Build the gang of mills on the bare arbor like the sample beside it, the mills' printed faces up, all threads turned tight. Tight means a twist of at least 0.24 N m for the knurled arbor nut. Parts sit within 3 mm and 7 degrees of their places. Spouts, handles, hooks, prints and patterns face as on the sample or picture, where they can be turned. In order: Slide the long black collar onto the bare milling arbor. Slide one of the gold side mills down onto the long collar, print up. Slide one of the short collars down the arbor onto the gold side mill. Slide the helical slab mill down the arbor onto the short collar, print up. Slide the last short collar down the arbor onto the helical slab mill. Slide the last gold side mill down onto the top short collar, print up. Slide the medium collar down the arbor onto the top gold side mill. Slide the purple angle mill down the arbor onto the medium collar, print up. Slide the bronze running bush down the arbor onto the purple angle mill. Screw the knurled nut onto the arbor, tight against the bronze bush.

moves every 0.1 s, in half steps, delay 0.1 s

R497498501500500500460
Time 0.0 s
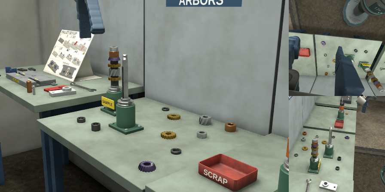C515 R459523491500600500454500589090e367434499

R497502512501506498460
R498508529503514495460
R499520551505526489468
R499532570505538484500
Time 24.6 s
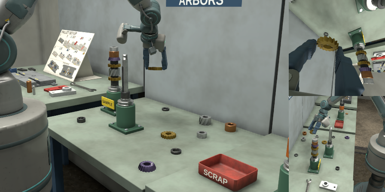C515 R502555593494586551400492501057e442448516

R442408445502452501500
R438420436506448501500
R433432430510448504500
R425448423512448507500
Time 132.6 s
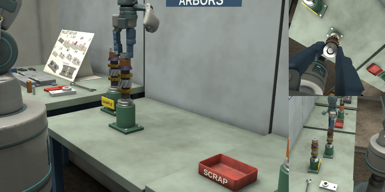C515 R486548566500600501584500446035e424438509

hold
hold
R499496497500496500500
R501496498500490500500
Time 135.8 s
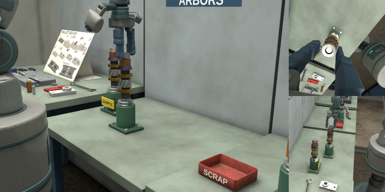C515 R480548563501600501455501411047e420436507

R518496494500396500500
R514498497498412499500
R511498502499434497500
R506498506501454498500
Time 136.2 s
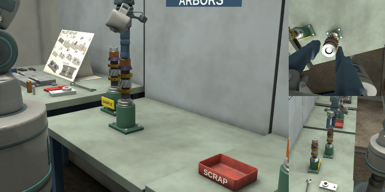C515 R484548563500600500520500402047e422437508

R501498506500472500460
R497498501500488500460
R498498499500498500460
R499496497501502498464
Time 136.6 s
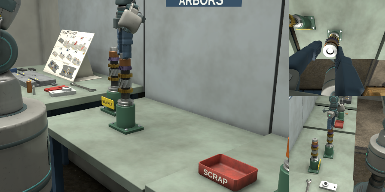C515 R484548564500600500537500407036e422437508

hold
R499496497500500500500
R498496496500508500500
R496496495500520500500
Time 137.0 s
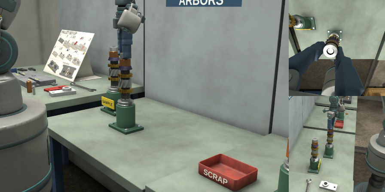C515 R484548564501600500537500407035e422437508

R493498496500542500500
R489498495500564500500
R485498498502586501500
R484498499502604501500
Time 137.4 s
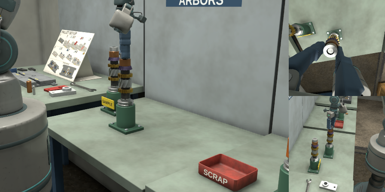C515 R483548564501600500504500400035e421436508

R482498503502614501500
R484498507502616501500
R485498509502616501500
R488498512502616501500
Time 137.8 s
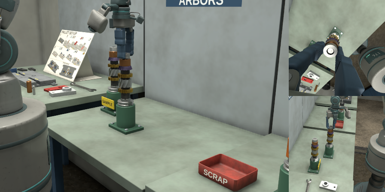C515 R479548565501600500433501426035e420436508

R492498514502618501500
R495498516502618501500
R498498515503616499500
R502498515503616499500
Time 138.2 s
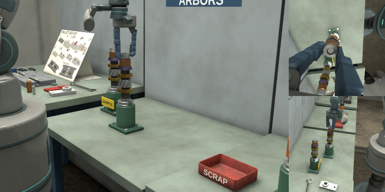C515 R478548568501600500400501498035e420437509

R505498515503616499500
R509498512501618498500
R513496510501618498500
R515496507501616498500
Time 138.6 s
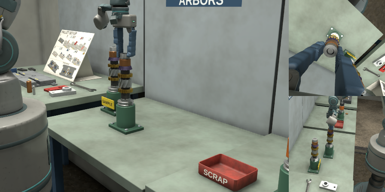C515 R479548571500600500430500571035e422438512

R517496503501616498500
R518496502501616498500
R518496497501616498500
R518496494501616498500
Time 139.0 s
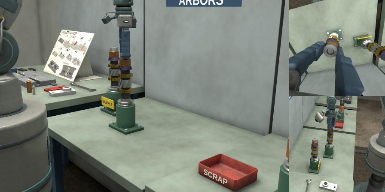C515 R483548573500600500503500600035e424439513

R516496489500616500500
R515496488500616500500
R512496484500616500500
R509496482500618500500
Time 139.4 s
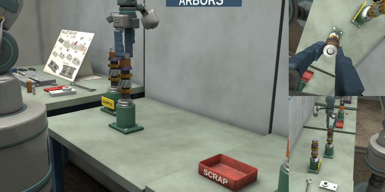C515 R486548571500600500574500567035e425439512

R505496480500618500500
R501496479500616500500
R498496480500608500500
R496496483500592500500
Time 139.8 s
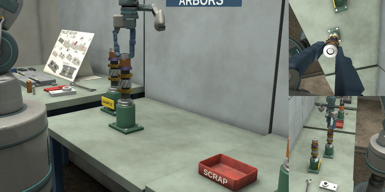C515 R487549568500600501600500492035e425439511

R495496485500570500500
R495496490500548500500
R497496493500530500500
hold
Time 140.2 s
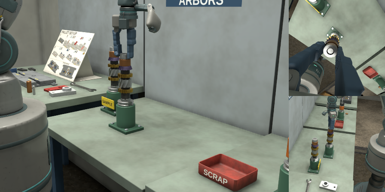C515 R486549566501600501586500449035e424438510

hold
hold
hold
R499496497500500500512
hold
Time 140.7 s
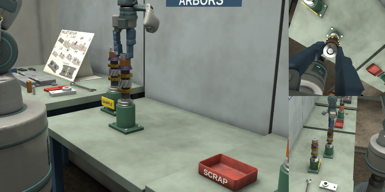C515 R486549566501600501584500446037e424438510

hold
hold
R499498497500498500500
R499498497500494500500
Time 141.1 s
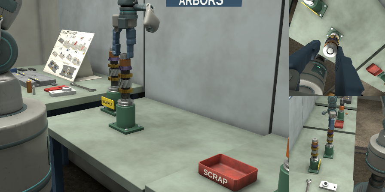C515 R486548566501600501585500447047e424438509

R504496498500484500500
R506496501500460500500
R507496507500436500500
R503498514500412500500
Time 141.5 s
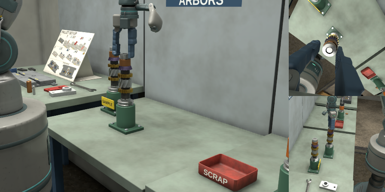C515 R488548566500600501595500470047e425439510

R501498517500398500500
R496498518500392500500
R494498517501390498500
R488498516501390498500
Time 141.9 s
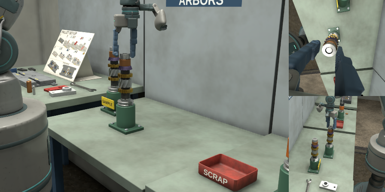C515 R488548570500600500591500541047e426440512

R485496512500390500500
R484496511500390500500
R483498508500390500500
R481498505500390500500
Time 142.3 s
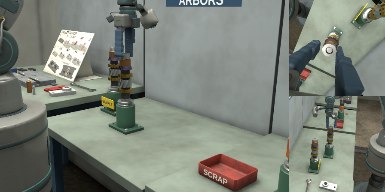C515 R485548573501600500538500593047e425440513

R477498500500390500500
R477498495502390501500
R479498492502390501500
R481496488500390500500
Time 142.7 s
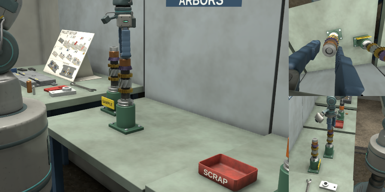C515 R481548573501600500463500593047e422438512

R482496487500390500500
R484498483500388500500
R488498481499388502500
R492496479500390500500
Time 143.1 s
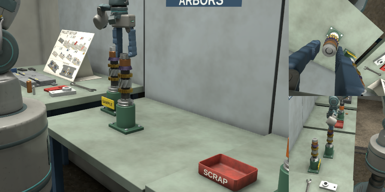C515 R478548570501600501409501541047e420437510

R496498476500390500500
R499498476500390500500
R504498479498390499500
R507498481498390499500
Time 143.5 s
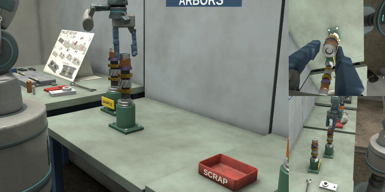C515 R477548566501600501406501466047e419436508

R510498480498390499500
R513496482500390500500
R516496486500390500500
R518498490500390500500
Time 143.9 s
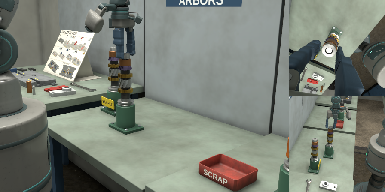C515 R481548563500600501464501407047e420436507

R519498493498392499500
R517498496498404499500
R512498500499420497500
R507498504501444498500
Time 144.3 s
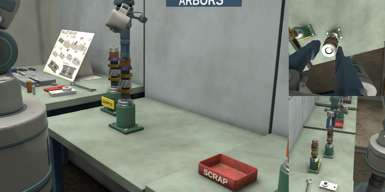C515 R484548563501600501526500403047e422437507

R503498507500464500460
R501498503500482500460
R498498499500494500460
R497496498501500498460
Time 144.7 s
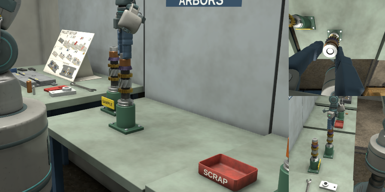C515 R484548564500600501537500407036e422437508

R498496496
R498496496500500500500
R498496496500502500500
R496496495500514500500
R493496496500530500500
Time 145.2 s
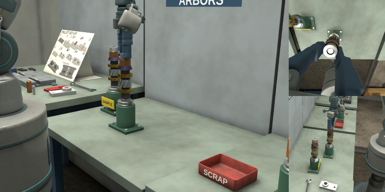C515 R484548564501600501536500407035e422437508

R489496495500554500500
R486496496500576500500
R482496498502596501500
R481498500502610501500
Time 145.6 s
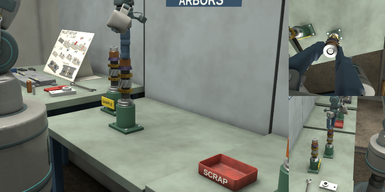C515 R482548564501600500496500400035e421436507

R481498505502616501500
R483498508502618501500
R486498510502618501500
R490498513502616501500
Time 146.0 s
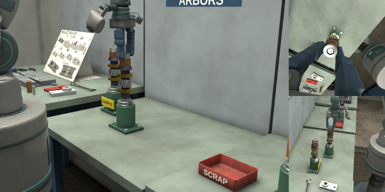C515 R479549565501600500425501433035e420436508

R493498515502616501500
R495498516503616499500
R499498516503618499500
R504496517503618499500
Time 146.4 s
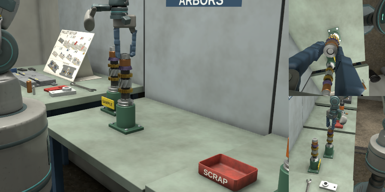C515 R478549568500600500400500508035e420437510

R508496514503616499500
R512496512501616498500
R514496508501616498500
R515496507501618498500
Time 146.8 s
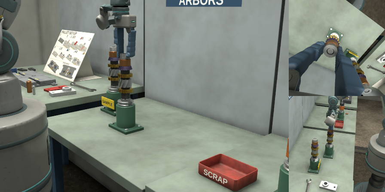C515 R480549571500600500437500578035e422438512

R517496503501616498500
R517496499501616498500
R518496494501616498500
R517496492501618498500
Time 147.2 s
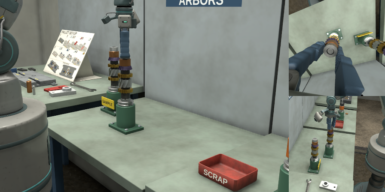C515 R483549572500600500513500599035e424439513

R515496488500618500500
R514496485500616500500
R510496483500616500500
R507496481500616500500
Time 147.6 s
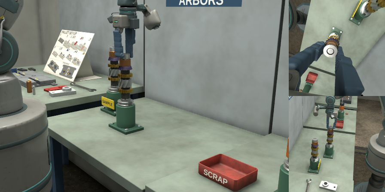C515 R486549571500600501581500559035e425439512

R504496479500616500500
R499496478500614500500
R498496480500602500500
R496496483500584500500
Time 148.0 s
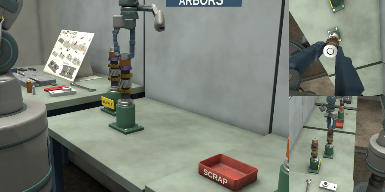C515 R487549567500600501599500483035e425438510

R496496488500558500500
R496496491500538500500
R497496493500520500500
hold
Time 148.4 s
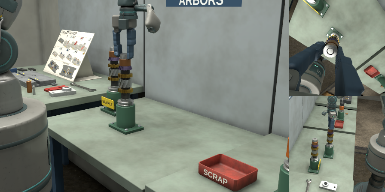C515 R486549566501600501585500447035e424438510

hold
hold
R498496496500498500512
hold
hold
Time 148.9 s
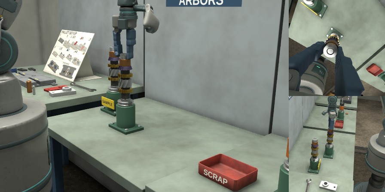C515 R486549566501600501584500446035e424438509

hold
hold
hold
R501498498500496500500
R504498498500490500500
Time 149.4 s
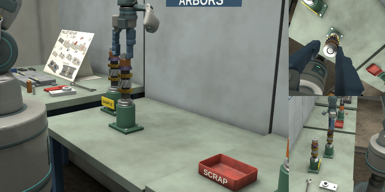C515 R486549565501600501585500447047e424438509

R506496499500472500500
R507496504500448500500
R505496510500424500500
R502498515500404500500
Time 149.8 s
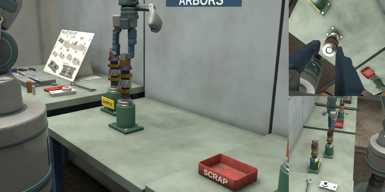C515 R488548566500600501595500470047e425439511

R498498518500392500500
R495498520500388500500
R491498518501390498500
R486498515501390498500
